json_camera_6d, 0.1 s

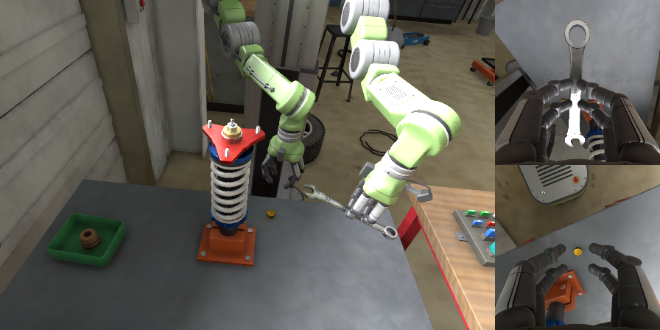R 97 39 880, -7 75 65, 90 33 -29, 34, tips 18 -25 146, 18 26 147, -18 25 146, -18 -25 147. L 253 110 690, -22 69 69, -43 57 -70, 4, tips 18 5 144, 18 -14 146, -18 -15 145, -18 8 145. Base. Camera 726, 6 -75 -65
{"right": {"position": [0.097, 0.039, 0.880], "rotation": [0.430, -0.570, 0.700, 0.900, 0.327, -0.287], "gripper": 0.034, "thumb": [0.018, -0.025, 0.146], "index": [0.018, 0.026, 0.147], "middle": [-0.018, 0.025, 0.146], "ring": [-0.018, -0.025, 0.147]}, "left": {"position": [0.253, 0.110, 0.690], "rotation": [0.876, 0.452, -0.168, -0.429, 0.571, -0.700], "gripper": 0.004, "thumb": [0.018, 0.005, 0.144], "index": [0.018, -0.014, 0.146], "middle": [-0.018, -0.015, 0.145], "ring": [-0.018, 0.008, 0.145]}, "base": [0.000, 0.000, 0.000]}

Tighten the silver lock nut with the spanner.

{"right": {"position": [0.097, 0.039, 0.880], "rotation": [0.430, -0.570, 0.700, 0.900, 0.327, -0.287], "gripper": 0.035, "thumb": [0.018, -0.025, 0.147], "index": [0.018, 0.026, 0.147], "middle": [-0.018, 0.025, 0.146], "ring": [-0.018, -0.024, 0.147]}, "left": {"position": [0.258, 0.143, 0.741], "rotation": [0.904, 0.395, -0.164, -0.386, 0.587, -0.712], "gripper": 0.000, "thumb": [0.018, -0.016, 0.130], "index": [0.018, 0.023, 0.122], "middle": [-0.018, 0.019, 0.124], "ring": [-0.018, -0.027, 0.120]}, "base": [0.000, 0.000, 0.000]}
